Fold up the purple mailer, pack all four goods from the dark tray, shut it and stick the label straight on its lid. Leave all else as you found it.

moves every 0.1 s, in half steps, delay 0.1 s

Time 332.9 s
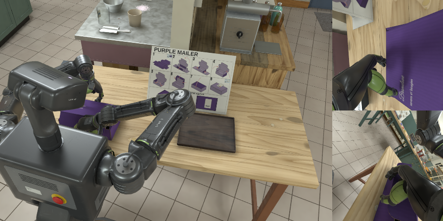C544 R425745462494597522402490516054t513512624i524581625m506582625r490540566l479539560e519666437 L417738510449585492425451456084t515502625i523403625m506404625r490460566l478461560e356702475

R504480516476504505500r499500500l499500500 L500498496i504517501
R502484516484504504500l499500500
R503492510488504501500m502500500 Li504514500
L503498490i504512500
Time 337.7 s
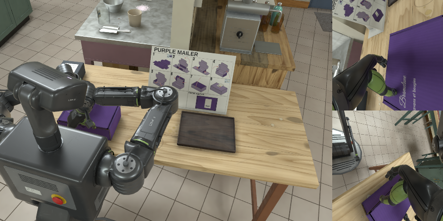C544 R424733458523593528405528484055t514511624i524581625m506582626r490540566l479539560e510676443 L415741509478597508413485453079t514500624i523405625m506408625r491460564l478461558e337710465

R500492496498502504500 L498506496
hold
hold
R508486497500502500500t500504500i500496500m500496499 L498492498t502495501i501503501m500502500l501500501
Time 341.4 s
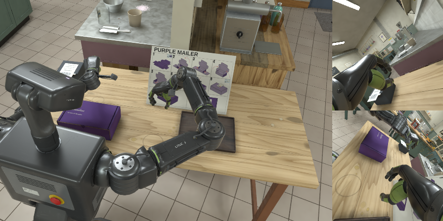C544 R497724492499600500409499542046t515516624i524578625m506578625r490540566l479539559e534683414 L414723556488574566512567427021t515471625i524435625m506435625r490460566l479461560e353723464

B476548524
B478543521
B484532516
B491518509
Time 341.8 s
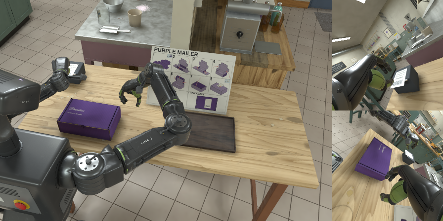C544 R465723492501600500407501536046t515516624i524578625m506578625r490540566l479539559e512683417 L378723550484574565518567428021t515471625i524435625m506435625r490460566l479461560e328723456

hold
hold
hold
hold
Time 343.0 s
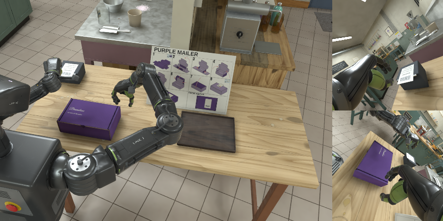C544 R463723492500600500406500535046t515516624i524578625m506578625r490540566l479539559e510683417 L375723549484574565518567428021t515471625i524435625m506435625r490460566l479461560e325723454

L488554505520534500500
L489566511524544499500
L492566519522542500500
L497552526516534500500
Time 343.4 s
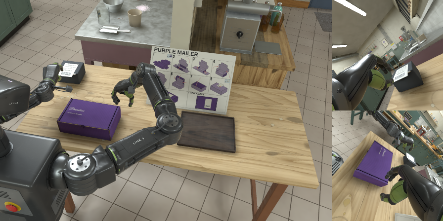C544 R463723492500600500406500535046t515516624i524578625m506578625r490540566l479539559e510683417 L374735552502563577499577437021t515471625i524435625m506435625r490460566l479461560e314729447

L499532532508520499500
L502514534504508500500
L505500526
L501496514e511490511
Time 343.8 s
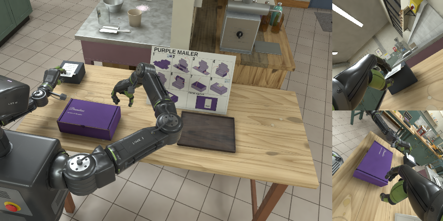C544 R463723492500600500406500535046t515516624i524578625m506578625r490540566l479539559e510683417 L374741559512559580491581442021t515471625i524435625m506435625r490460566l479461560e317729448

hold
L498496500
hold
hold
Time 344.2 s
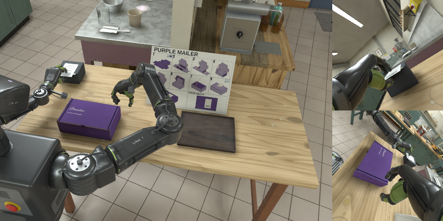C544 R463723492500600500406500535046t515516624i524578625m506578625r490540566l479539559e510683417 L374741560512559580491581442021t515471625i524435625m506435625r490460566l479461560e317728449

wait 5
L498496498t500494500i500505500m500505500
hold
Lt500494500i500505500m500505500
Lt500494500i500506500m500505500
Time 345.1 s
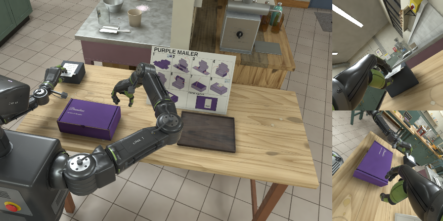C544 R463723492500600500406500535046t515516624i524578625m506578625r490540566l479539559e510683417 L374740561512559580491581442011t515466625i524440626m506440625r490460566l479461560e317728449

Lt500495500i500505500m500505500
Lt500495500i500506500m500505500
Lt500494500i500506500m500505500
Li500503500m500505500
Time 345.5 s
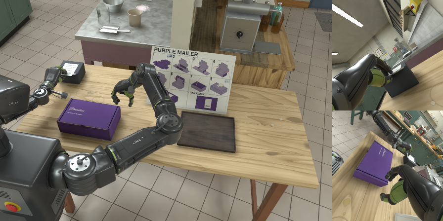C544 R463723492500600500406500535046t515516624i524578625m506578625r490540566l479539559e510683417 L374740560512559580491581442001t515461625i524445626m506445626r490460566l479461560e317728449

Lt501484494i498508497m500506497r500500499l500500499
Lt503469484i496515492m499513491r500500497l501500497
Lt506459474i494521489m498519487
Lt505462477i494521489r500500497
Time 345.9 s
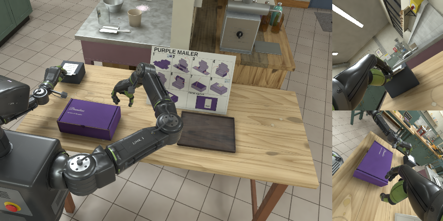C544 R463723492500600500406500535046t515516624i524578625m506578625r490540566l479539559e510683417 L374740561512558580492581442000t516457624i525446626m507445625r490460564l479461558e317728449

Lt505465478r500500497l501500497
Lt505465479
Lr500500497
Lr500500497l500500498
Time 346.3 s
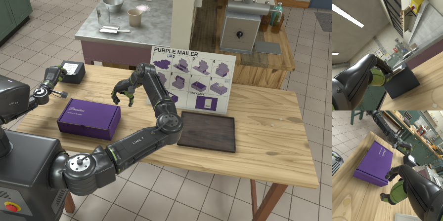C544 R463723492500600500406500535046t515516624i524578625m506578625r490540566l479539559e510683417 L374739561512558581492581443000t516456623i525446626m507446625r490460561l479461555e317728449

hold
hold
Lr500499498l500499498
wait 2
Lr499499499l500499499
L499502494
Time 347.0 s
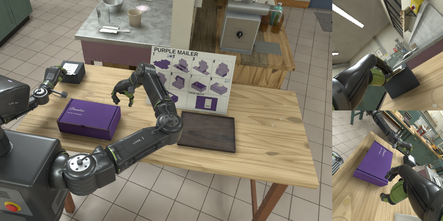C544 R463723492500600500406500535046t515516624i524578625m506578625r490540566l479539559e510683417 L374739561512558581492582443000t516456623i525446625m507446625r490459557l479460552e317728449

L499496494
L499478492m498520488r500498499l500499499
L499456486502500500500
L497428474506500499500
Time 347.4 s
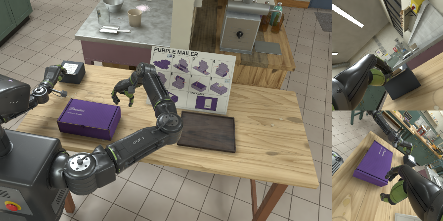C544 R463724492500600500406500535046t515516624i524578625m506578625r490540566l479539559e510683417 L374735560512558581492582443000t516456623i525447625m506447625r490457556l478459551e315727449

L495412468510500499500
L495410454514500499500e461482496
L497420436514500497500e459486490
L509438419510502497500
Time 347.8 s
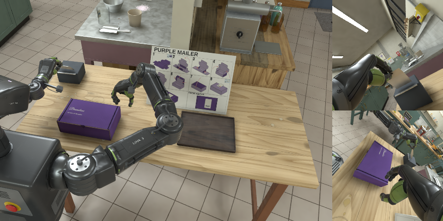C544 R463723492500600500406500535046t515516624i524578625m506578625r490540566l479539559e510683417 L374717550512550586493586450000t516456623i525447625m506447625r490457556l478458550e307723448

L526462409508502499500
L548484404
L564498407502500500500e527530491
L577506407e542532496
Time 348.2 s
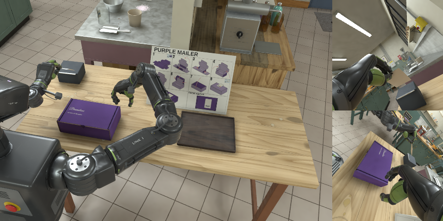C544 R462723492500600500406500535046t515516624i524578625m506578625r490540566l479539559e510683417 L383712531513547587493588453000t516456623i525447625m506447625r490457556l478458550e307728444

L581510407500502500500e552536496
L581510407e560538494
L579508407500502500500t505466480i494521489e565538491
L577506407e571536488
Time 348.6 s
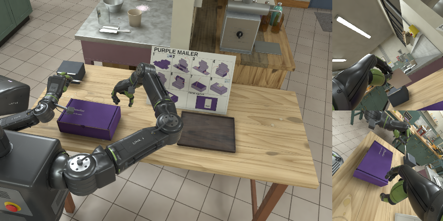C544 R463723492500600500406500535046t515516624i524578625m506578625r490540566l479539559e510683417 L401714511514547587492588454000t515456623i524447625m506447625r490457556l478458550e319736443

L577508409e575534486
L575506410500502500500e578530482
L571508414e576526480
L559506429
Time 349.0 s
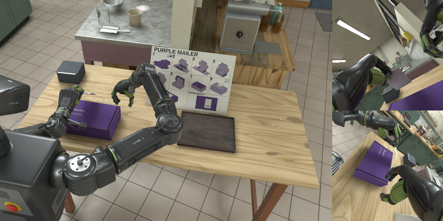C544 R463723492500600500406500535046t515516624i524578625m506578625r490540566l479539559e510683417 L418716492515547587492588454000t515456623i522446625m506447624r490457556l478458550e335742439

L541504449
L521500472
hold
L500500498
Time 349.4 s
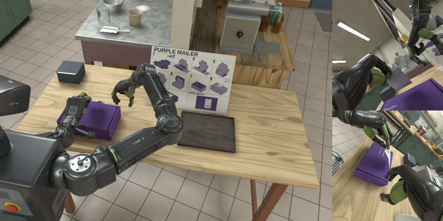C544 R463723492500600500406500535046t515516624i524578625m506578625r490540566l479539559e510683417 L424717485515547587492588454000t515456623i522446625m506447624r490457556l478458550e342744437

hold
L498498498
L500506498
L504522500
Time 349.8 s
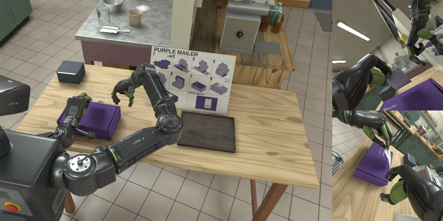C544 R463723492500600500406500535046t515516624i524578625m506578625r490540566l479539559e510683417 L424718485515547587492588453000t515456623i522446625m506447624r490457556l478458550e342745437

L504530502t505467481m499518488
L500524500
L498518498
L497514494
